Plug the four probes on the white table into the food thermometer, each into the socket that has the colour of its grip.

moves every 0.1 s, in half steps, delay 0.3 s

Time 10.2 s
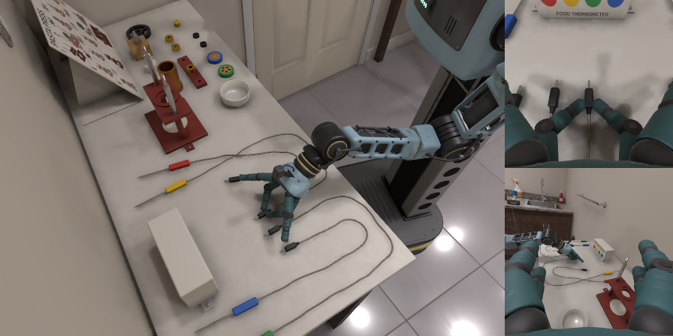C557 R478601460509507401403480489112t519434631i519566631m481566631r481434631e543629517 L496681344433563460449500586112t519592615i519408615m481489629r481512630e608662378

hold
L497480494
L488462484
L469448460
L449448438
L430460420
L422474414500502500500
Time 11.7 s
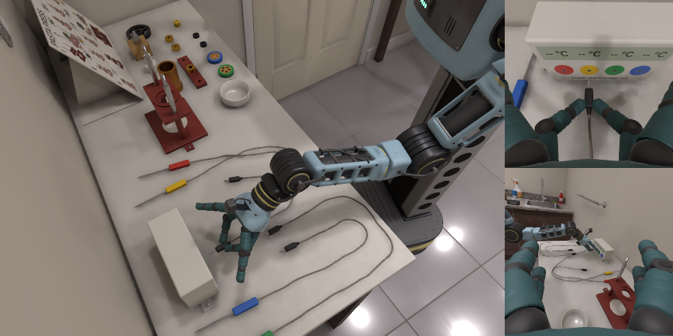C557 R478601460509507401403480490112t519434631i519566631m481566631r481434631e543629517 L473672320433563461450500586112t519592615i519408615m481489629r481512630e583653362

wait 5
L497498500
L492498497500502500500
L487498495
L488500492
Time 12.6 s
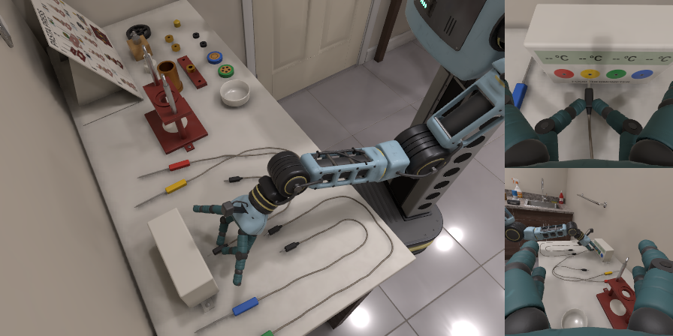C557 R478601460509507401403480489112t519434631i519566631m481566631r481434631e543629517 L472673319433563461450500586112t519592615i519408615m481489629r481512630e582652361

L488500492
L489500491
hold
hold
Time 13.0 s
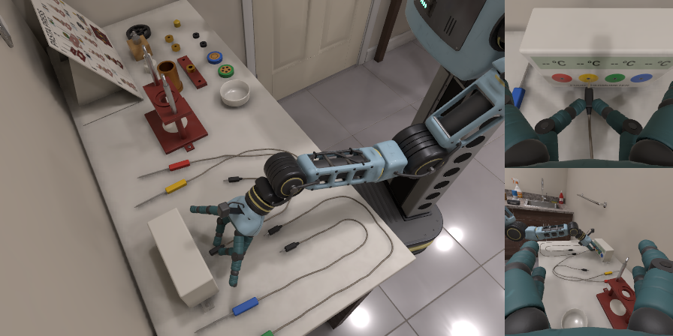C557 R478601460509507401403480489112t519434631i519566631m481566631r481434631e543629517 L470673319433563461450500587112t519592615i519408615m481489629r481512630e580650361

hold
hold
L495500494
L490502492
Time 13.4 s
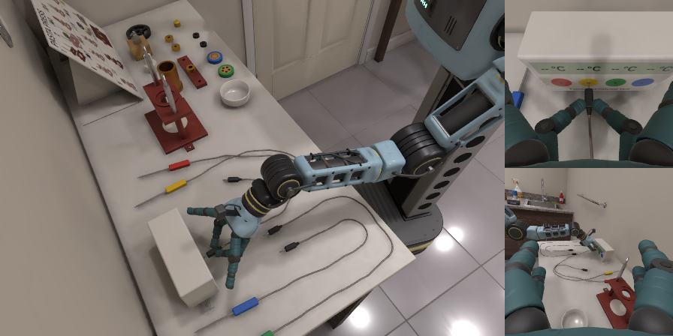C557 R478601460509507401403480489112t519434631i519566631m481566631r481434631e543629517 L469673318433563461450500587112t519592615i519408615m481489629r481512630e579649360

L486502491
L486504491
hold
hold
hold
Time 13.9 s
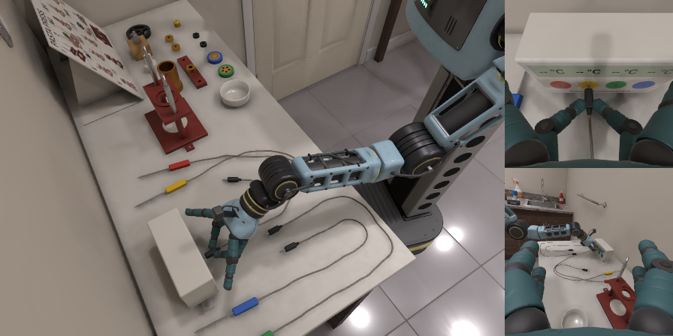C557 R478601460509507401403480489112t519434631i519566631m481566631r481434631e543629517 L468673317433563461450500587112t519592615i519408615m481489629r481512630e578648360

L492504494489500494500
L489504497481500491500
L490504492492500497500
L493504490511500509500
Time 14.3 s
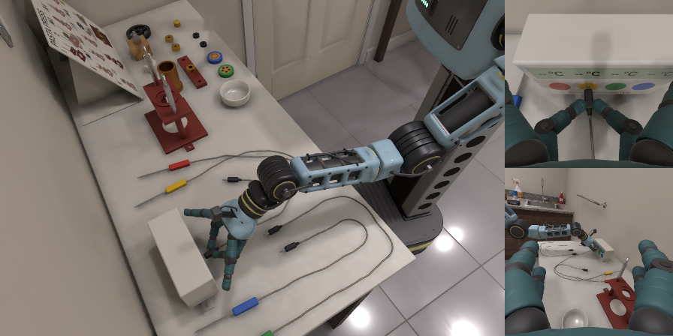C557 R479601460509507401403480489112t519434631i519566631m481566631r481434631e543629517 L467673317433563461450500587112t519592615i519408615m481490629r481512630e577647359

L495504486526500517500
L496504484529500520500
L492502488511500509500
L489502494492500497500
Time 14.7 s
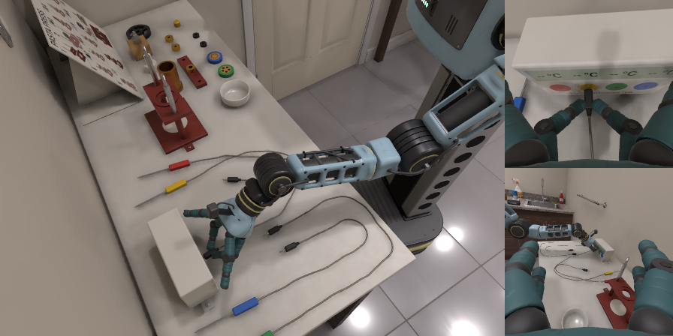C557 R479601460509507401403480489112t519434631i519566631m481566631r481434631e543629516 L467673317435564459450505587112t519592615i519408615m481489629r481511630e576647359

L489502497483500494500
hold
hold
hold
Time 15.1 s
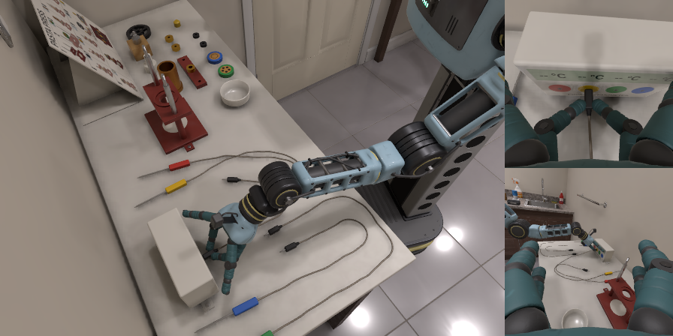C557 R479601460509507401403480489112t519434631i519566631m481566631r481434631e543629516 L466673316431564465451495587112t519592615i519408615m481489629r481511629e576647359

hold
L500500497
L506498500
L507498502
hold
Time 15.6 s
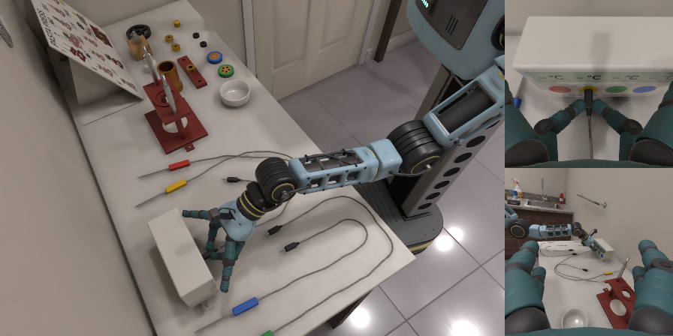C557 R479601460509507401403480489112t519434631i519566631m481566631r481434631e543629516 L466673316433563462451500587112t519592615i519408615m481489629r481511629e576647359

L506498500
L506498500500500500500
hold
hold
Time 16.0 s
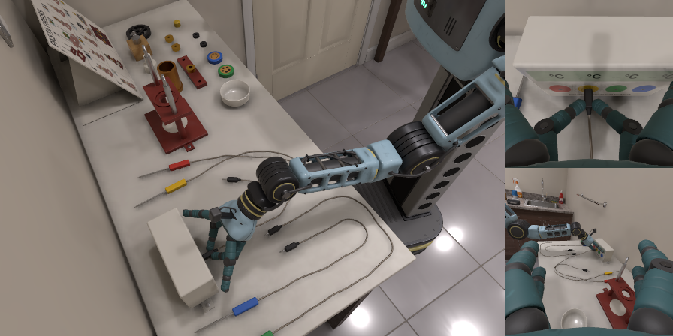C557 R478601460509507401403480489112t519434631i519566631m481566631r481434631e543629517 L467673317432563462451500587112t519592615i519408615m481489629r481511630e577648360

Lm500501498r500499498
Lm500490499r500510499
L503498500m500491498r500509498
Lm500491497r500509497
Lm500495501r500505501
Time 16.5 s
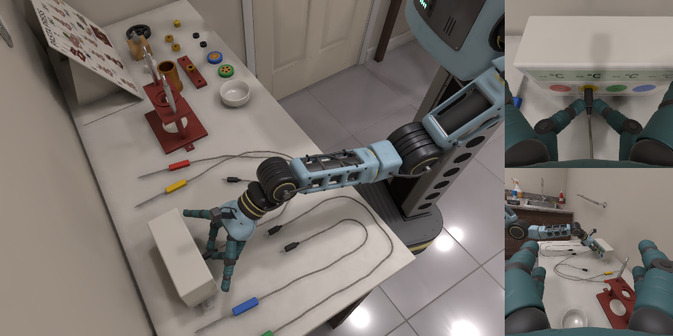C557 R478601460509507401403480489112t519434631i519566631m481566631r481434631e543629517 L467673317432563462451500587112t519592615i519408615m481489629r481512630e577648360

Lm500499503r500501502
Lm500501504r500499503
Lr500498502
hold
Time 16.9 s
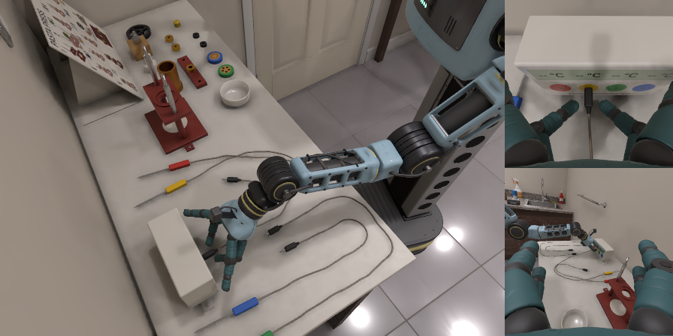C557 R478601460509507401403480489112t519434631i519566631m481566631r481434631e543629517 L467673317433563462451500587112t519592615i519408615m481479627r481521628e577648360

hold
hold
L515486505
L531472513
L554460527
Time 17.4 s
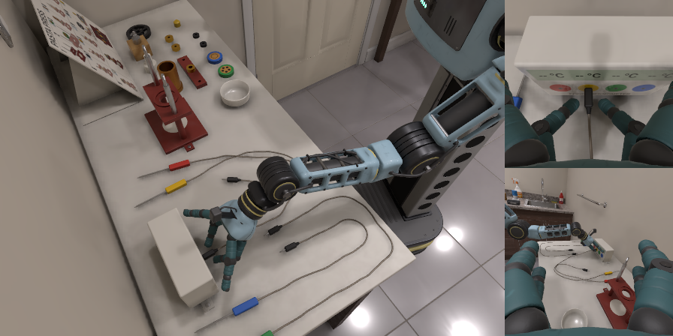C557 R478601460509507401403480489112t519434631i519566631m481566631r481434631e543629517 L467673317433563462451500587112t519592615i519408615m481480631r481520631e577648360

L575458535e553538519
L594468544e568544524
L605484547e581546529
L608504547e590542534
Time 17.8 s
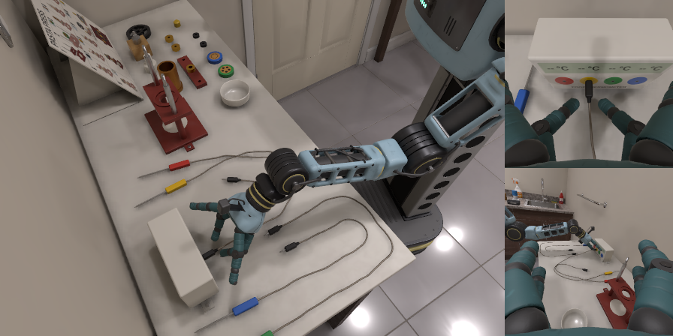C557 R478601460509507401403480489112t519434631i519566631m481566631r481434631e543629517 L472668320432563462451500587112t519592615i519408615m481480631r481520631e580650362

L607520546
L595536538
L578548532
L553550522501500499500
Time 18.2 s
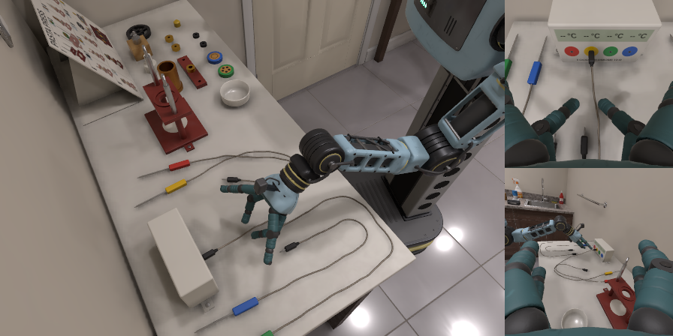C557 R478601460509507401403480489112t519434631i519566631m481566631r481434631e543629517 L490666328432563462451500587112t519592615i519408615m481480631r481520631e594659367

L531546513
L514528503
L507514499
L504504499
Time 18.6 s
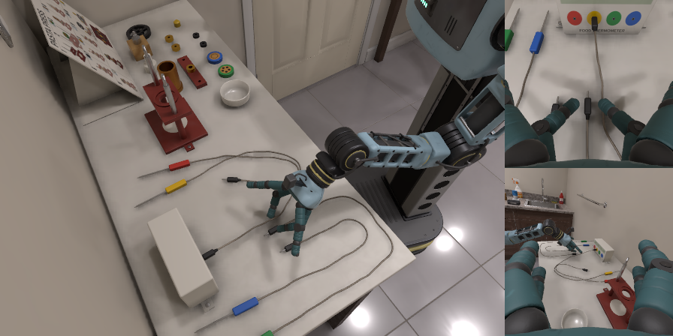C557 R478601460509507401403480489112t519434631i519566631m481566631r481434631e543629517 L502673333432563462451500587112t519592615i519408615m481480631r481520631e609663372

hold
hold
L501512499
L501522499
L503526497
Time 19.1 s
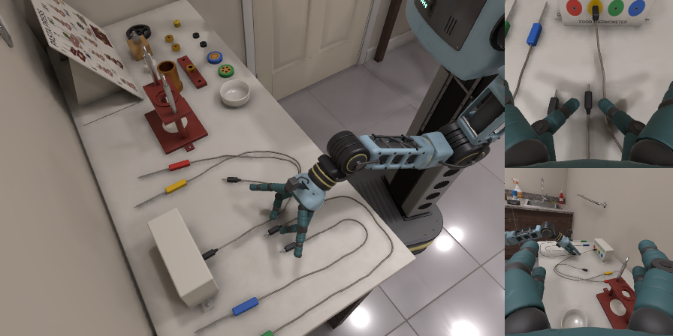C557 R478601460509507401403480489112t519434631i519566631m481566631r481434631e543629517 L503676334433563462451500587112t519592615i519408615m481480631r481520631e611663373

L503522497
hold
hold
hold
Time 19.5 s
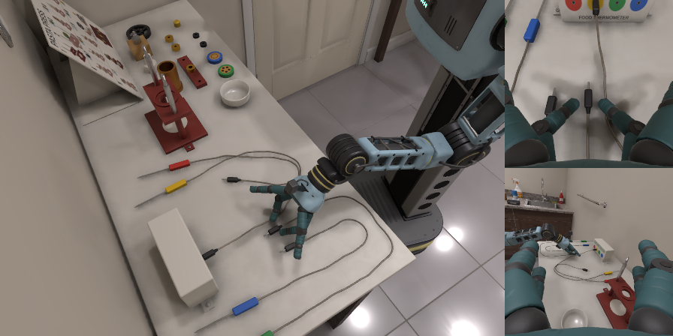C557 R478601460509507401403480489112t519434631i519566631m481566631r481434631e543629517 L503679334433563462451500587112t519592615i519408615m481480631r481520631e612663374

hold
Lm500515498r500485498
Lm500520492r500479492
Lm500520491r500480491
Lm500520490r500480490
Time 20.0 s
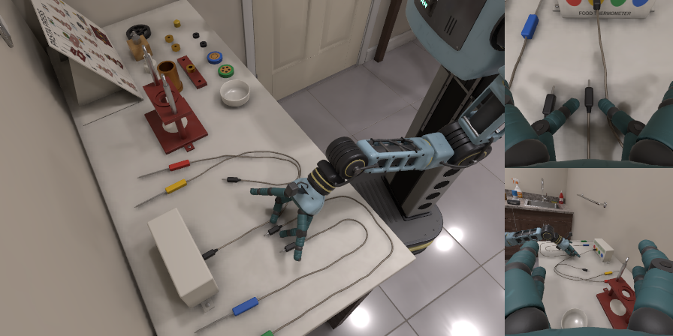C557 R478601460509507401403480489112t519434631i519566631m481566631r481434631e543629517 L503681334433563462451500587112t519592615i519408615m481480631r481520631e612663374

Lm500519490r500481490
Lm500519490
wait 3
L496476498e488500492
L485452498e469498490
L455430495500498500500e436490486
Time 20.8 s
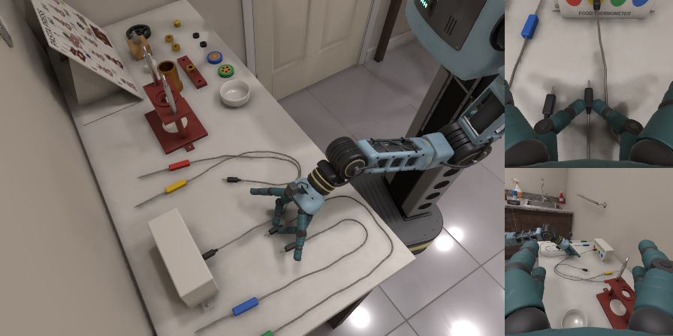C557 R478601460509507401403480489112t519434631i519566631m481566631r481434631e543629517 L503681334433563462451500587112t519592615i519408615m481489629r481511629e612663374

L425424492
L394438488
L377460487
L375490484
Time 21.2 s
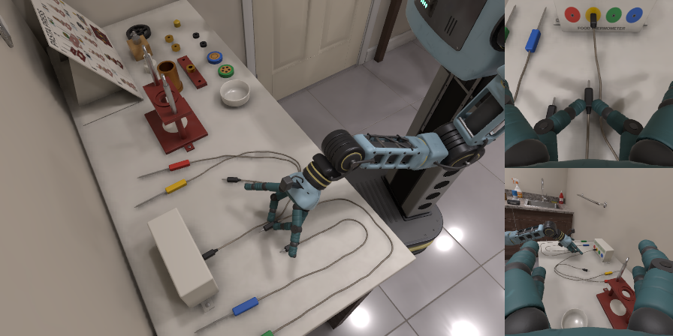C557 R478601460509507401403480489112t519434631i519566631m481566631r481434631e543629517 L498673333433563462450500587112t519592615i519408615m481489629r481511629e608663372

L386512482
L416528485
L445534488
L473526492
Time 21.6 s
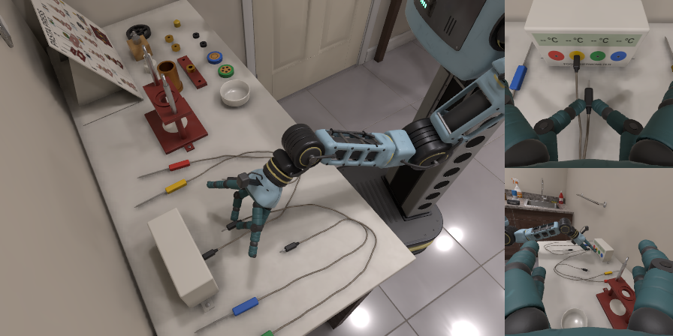C557 R478601460509507401403480490112t519434631i519566631m481566631r481434631e543629517 L477667330434564461450500586112t519592615i519408615m481489629r481511629e588656369

hold
hold
hold
hold
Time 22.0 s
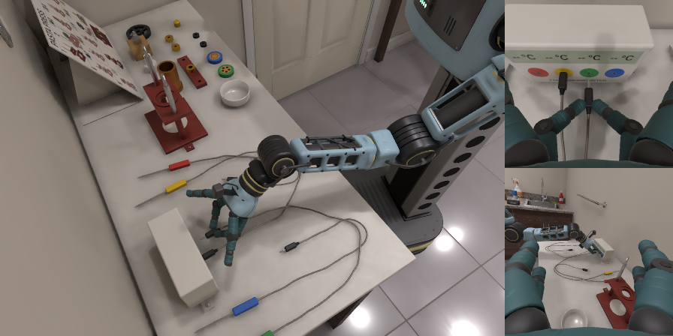C557 R478601460509507401403480489112t519434631i519566631m481566631r481434631e543629517 L467672328433564461450500586112t519592615i519408615m481489629r481511629e578650366

L497500497
L492500494
L486498491
L486498488
L488498490
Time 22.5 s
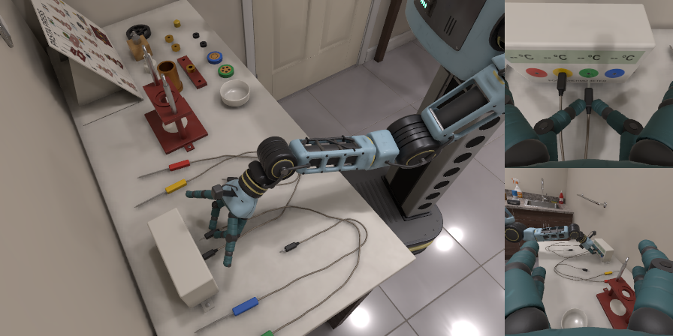C557 R478601460509507401403480489112t519434631i519566631m481566631r481434631e543629517 L467673328433563461450500587112t519592615i519408615m481489629r481511629e578649366

L491500490
L495500494
hold
hold
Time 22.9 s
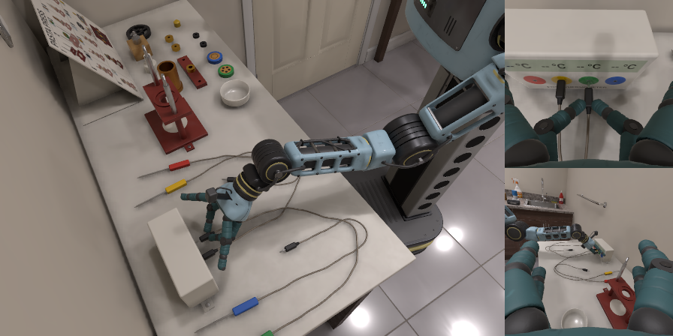C557 R478601460509507401403480489112t519434631i519566631m481566631r481434631e543629517 L464673327433564461450500587112t519592615i519408615m481489629r481511629e576647365

hold
hold
L495500494
L489502491
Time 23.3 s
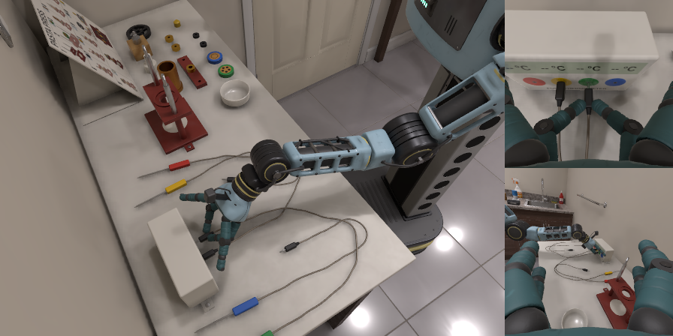C557 R478601460509507401403480489112t519434631i519566631m481566631r481434631e543629517 L464673327433564461450500587112t519592615i519408615m481489629r481511629e575647365

L486504488
L485504487
hold
hold
hold
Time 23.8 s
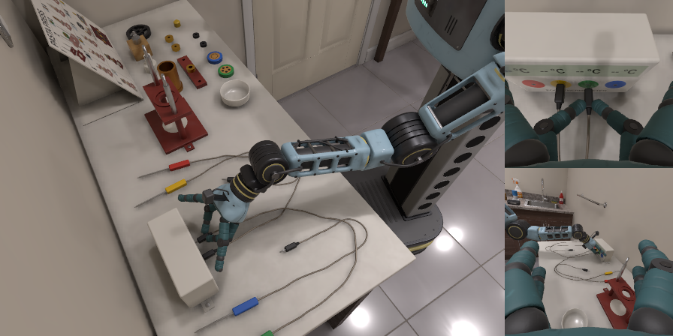C557 R478601460509507401403480489112t519434631i519566631m481566631r481434631e543629517 L463673326433564461450500587112t519592615i519408615m481489628r481511629e574646364

hold
L497500494
L501498499
hold
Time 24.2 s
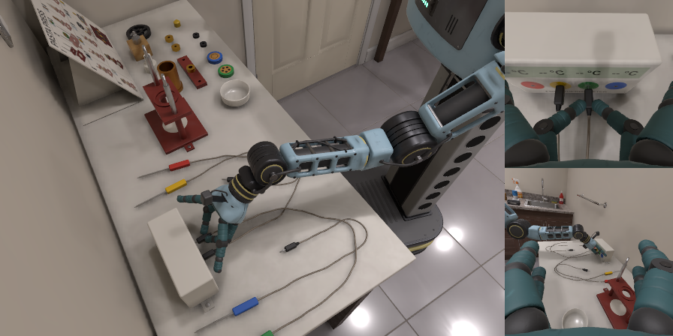C557 R479601460509507401403480489112t519434631i519566631m481566631r481434631e543629516 L462673326434564462450500587112t519592615i519408615m481489628r481511629e573645364

hold
hold
L502500496
hold
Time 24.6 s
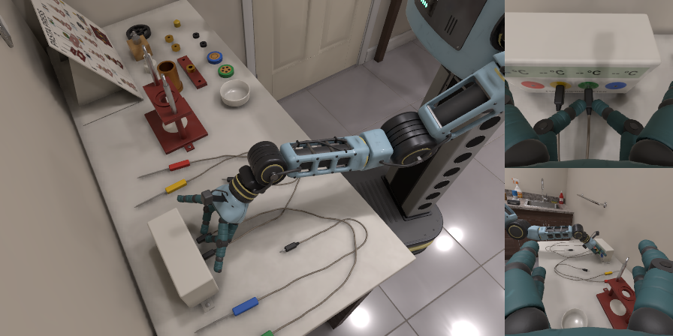C557 R478601460509507401403480489112t519434631i519566631m481566631r481434631e543629516 L462673326433564462450500587112t519592615i519408615m481489628r481511629e573645364

hold
Lm500501498r500499498
L500500497m500491498r500510499
Lr500509498
Lm500492497r500508497
Lm500493502r500505501
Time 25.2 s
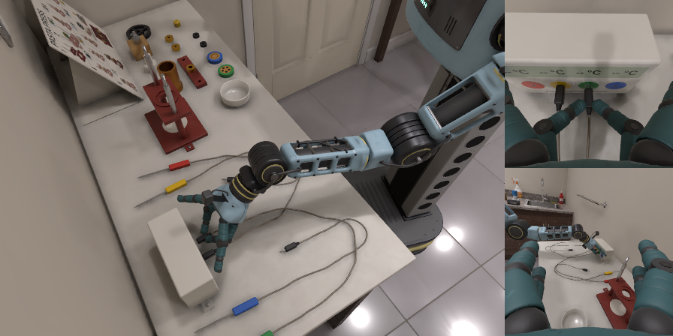C557 R478601460509507401403480489112t519434631i519566631m481566631r481434631e543629517 L463673326433564461450500587112t519592615i519408615m481488628r481513628e574646364

Lm500497504r500501503
Lm500502504r500498504
Lm500502503r500498503
hold
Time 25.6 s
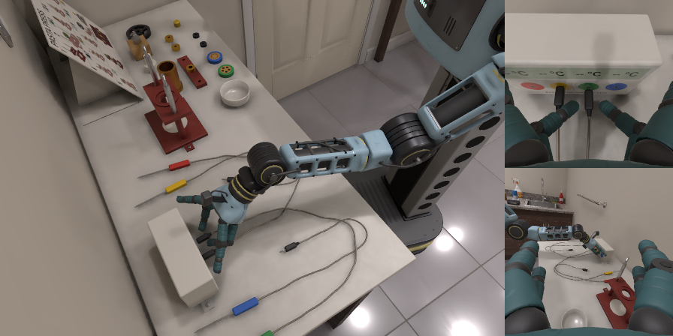C557 R478601460509507401403480489112t519434631i519566631m481566631r481434631e543629517 L462673326433563461450500587112t519592615i519408615m481479627r481521627e574646364

hold
Lm500500501
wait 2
L514504503e507506496
L521506508e517514501
L521506508e515514502
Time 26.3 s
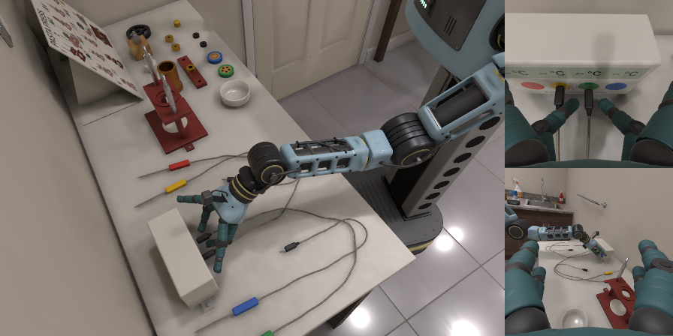C557 R478601460509507401403480489112t519434631i519566631m481566631r481434631e543629517 L462673326433563461450500587112t519592615i519408615m481480631r481520631e574646364

Le507506502
hold
hold
Lm500508500r500493500
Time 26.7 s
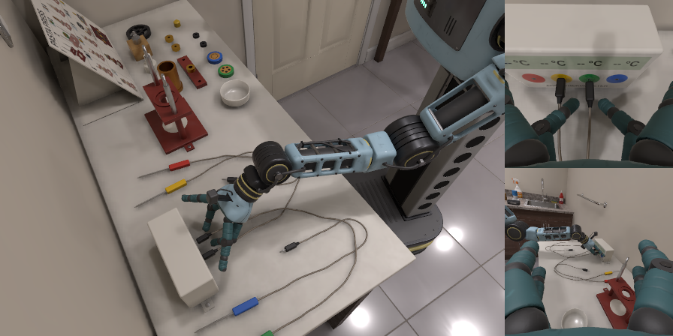C557 R478601460509507401403480489112t519434631i519566631m481566631r481434631e543629517 L465674327433563461450500587112t519592615i519408615m481480631r481520631e576648364

Lm500521492r500479492
Lm500521492
Lm500520490r500480490
Lm500519489r500481489
hold
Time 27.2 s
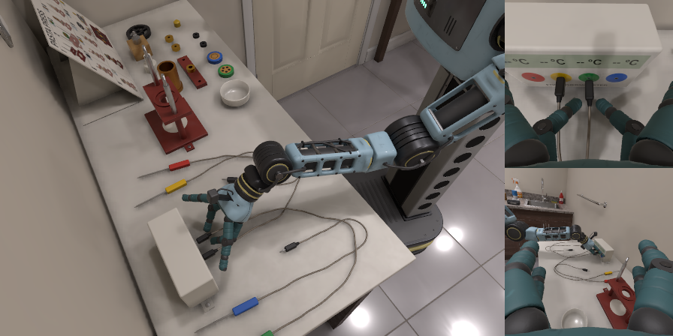C557 R478601460509507401403480489112t519434631i519566631m481566631r481434631e543629517 L465674327433563461450500587112t519592615i519408615m481487630r481513630e577648364

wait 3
L499500496
L490502492
L485502489
L482502486
L482502486
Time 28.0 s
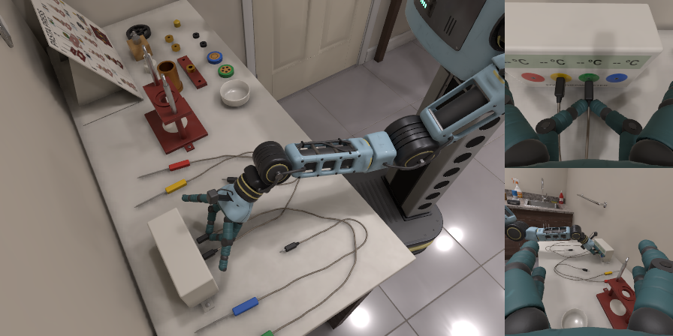C557 R478601460509507401403480489112t519434631i519566631m481566631r481434631e543629517 L465674327433564461450500587112t519592615i519408615m481492628r481509628e576648364

hold
hold
hold
L492500491
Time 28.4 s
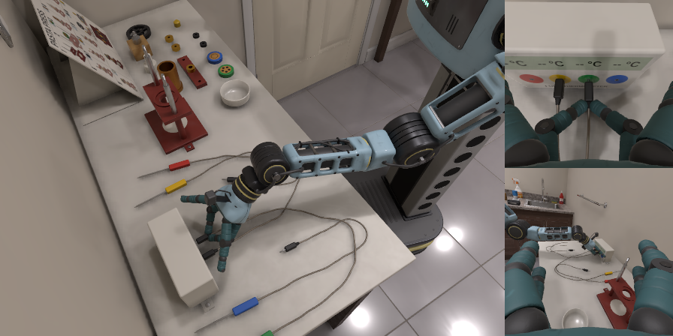C557 R479601460509507401403480489112t519434631i519566631m481566631r481434631e543629517 L464675327434564462450500587112t519592615i519408615m481492627r481509627e574646364

L493500493
L499500496
L507498499
L508498500
hold
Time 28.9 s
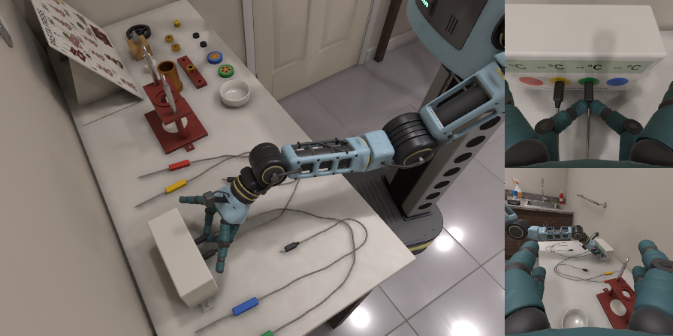C557 R479601460509507401403480489112t519434631i519566631m481566631r481434631e543629516 L463675326434564462450500587112t519592615i519408615m481492627r481509627e574646363

hold
hold
hold
Lm500501498r500499498
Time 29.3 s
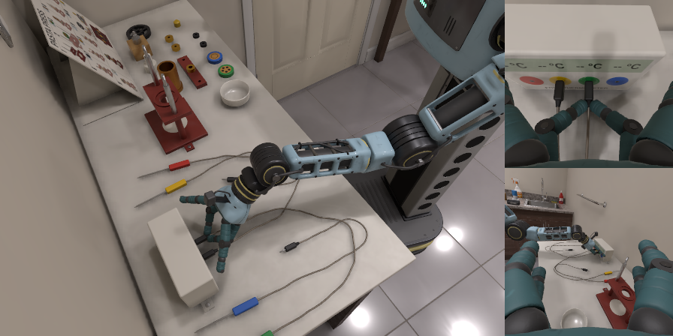C557 R478602460509507401403480489112t519434631i519566631m481566631r481434631e543629517 L464675326433564461450500587112t519592615i519408615m481492627r481509627e575647364

Lm500491498r500509498
hold
Lm500491498r500509498
Lm500491502r500508502
L501498499m500495504r500504504
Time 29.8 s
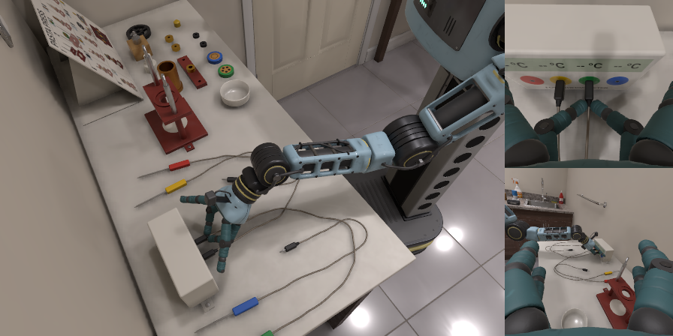C557 R478601460509507401403480489112t519434631i519566631m481566631r481434631e543629517 L464675326433563461450500587112t519592615i519408615m481490627r481511627e576647364

Lm500500504r500500504
Lm500501504r500499504
Lm500501502
hold
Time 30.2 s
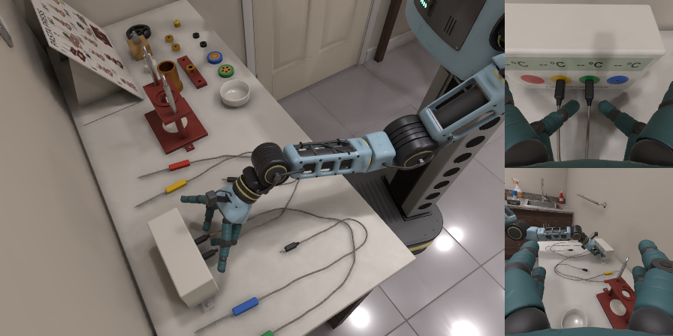C557 R478601460509507401403480489112t519434631i519566631m481566631r481434631e543629517 L464675326433563461450500587112t519592615i519408615m481480627r481520627e576647364

hold
L518484505
L538468509500502500500
L570456509
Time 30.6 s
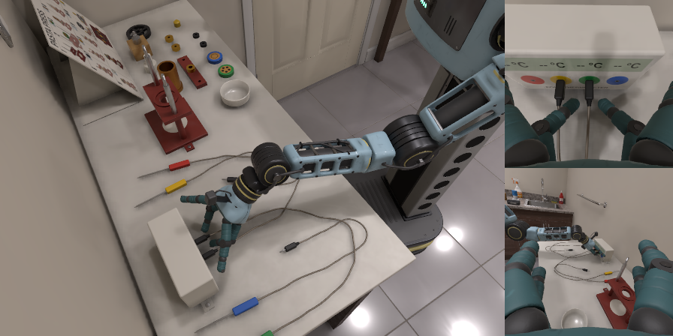C557 R478601460509507401403480489112t519434631i519566631m481566631r481434631e543629517 L464674326433563461450500587112t519592615i519408615m481480631r481520631e576647364

L600456503500504500500
L622468494500504500500e589552503
L632482488500504500500e601550498
L635500482500504500500
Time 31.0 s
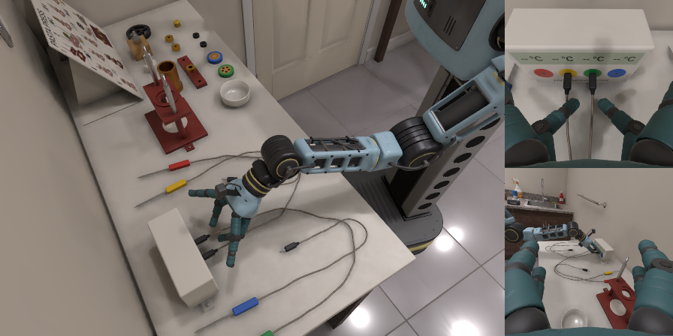C557 R478601460509507401403480489112t519434631i519566631m481566631r481434631e543629517 L471669328433563462451500587112t519592615i519408615m481480631r481520631e580651365

L634514481500504497500
L624530479500504497500
L609542479
L577548484500502500500
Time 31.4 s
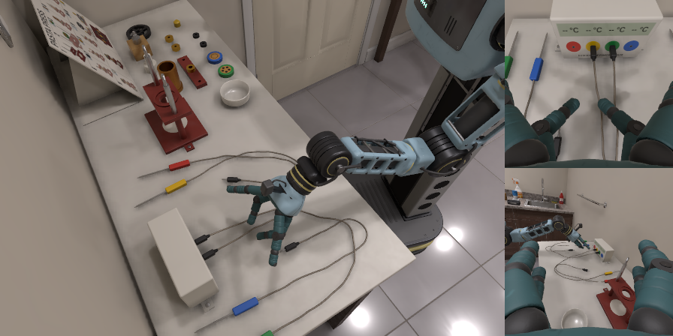C557 R478601460509507401403480489112t519434631i519566631m481566631r481434631e543629517 L493667326431563464453500588112t519592615i519408615m481480631r481520631e597660366

L549546488500502500500
L524532494
hold
hold
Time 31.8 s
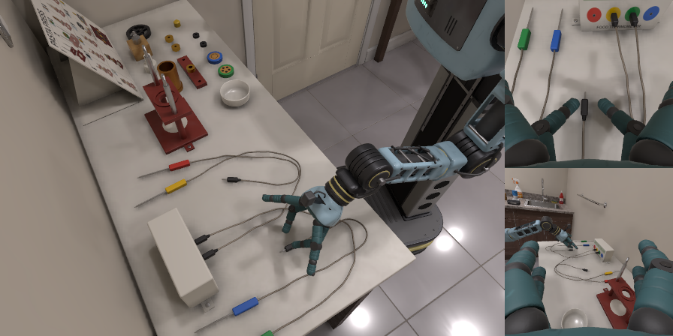C557 R478601460509507401403480489112t519434631i519566631m481566631r481434631e543629517 L510673324431564465455500589112t519592615i519408615m481480631r481520631e615663368

hold
hold
L501510499500502500500e503500492
L501522499e506500489
L501528499e507500493
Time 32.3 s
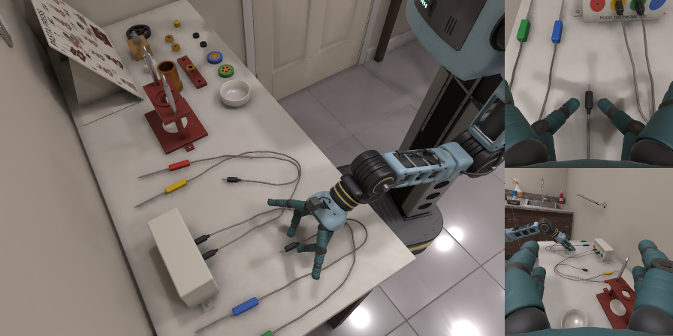C557 R478601460509507401403480489112t519434631i519566631m481566631r481434631e543629517 L512676323431564465455500589112t519592615i519408615m481480631r481520631e619664368

L501522499
L501512499
hold
hold
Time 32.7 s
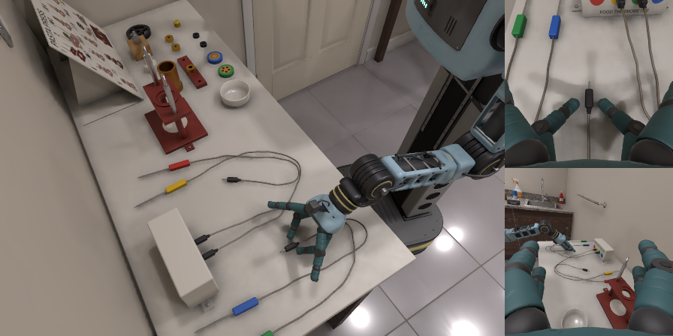C557 R478601460509507401403480489112t519434631i519566631m481566631r481434631e543629517 L512680323431564466456500590112t519592615i519408615m481480631r481520631e620664367

hold
Lm500509500r500492500
Lm500520492r500479492
Lm500520492r500479492
Lm500520490r500480490
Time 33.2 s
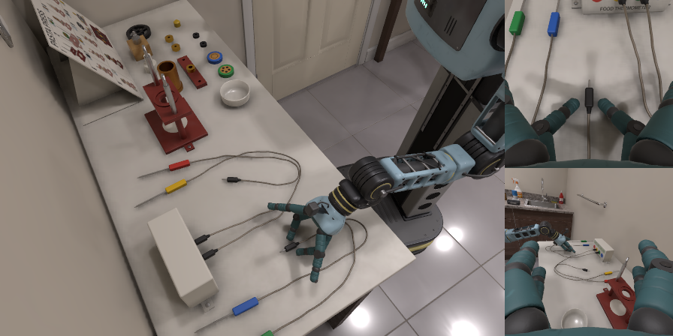C557 R478601460509507401403480489112t519434631i519566631m481566631r481434631e543629517 L512681323431564466456500590112t519592615i519408615m481480631r481519631e620664367

Lm500519490r500480490
hold
L503500500m500519490
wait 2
L497480500
L488460505500498500500
L464442514500496500500
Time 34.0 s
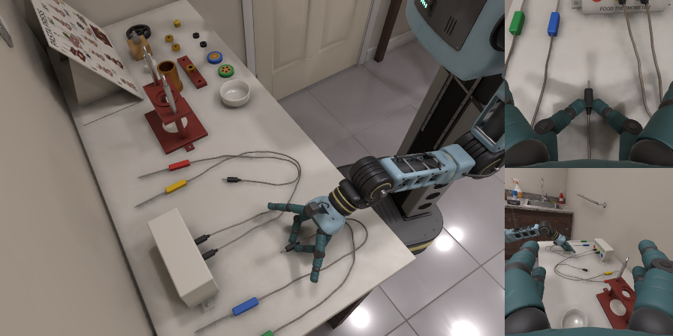C557 R478601460509507401403480489112t519434631i519566631m481566631r481434631e543629517 L512681323431564466456500590112t519592615i519408615m481489629r481511630e620664367

L440436523500494500500
L414442530500494500500
L398452536500494500500
L389466539e392470506
